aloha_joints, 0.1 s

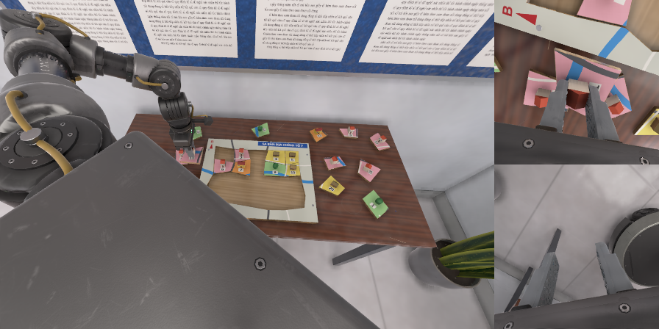R joints 96 71 -123 108 -63 -6 -141, 400 -497 882, 1 0 -100, -100 6 0, 44. L joints 86 80 -117 119 -63 -15 -103, 319 495 859, 0 0 -100, -75 -66 0, 21. Torso joints 788. Base. Head 40 57. Camera 103 45 1470, 41 35 -84, 64 -77 0
[1.503, 1.397, -2.040, 2.078, -1.101, -0.260, -1.802, 0.19, 1.682, 1.231, -2.144, 1.882, -1.107, -0.105, -2.468, 0.40, 0.788, 0.000, 0.000, 0.000, 0.699, 0.999]

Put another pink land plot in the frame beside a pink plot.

[1.523, 1.233, -2.101, 2.202, -1.092, -0.338, -1.586, 0.12, 1.683, 1.231, -2.143, 1.881, -1.109, -0.103, -2.468, 0.40, 0.787, 0.000, 0.000, 0.000, 0.699, 0.999]
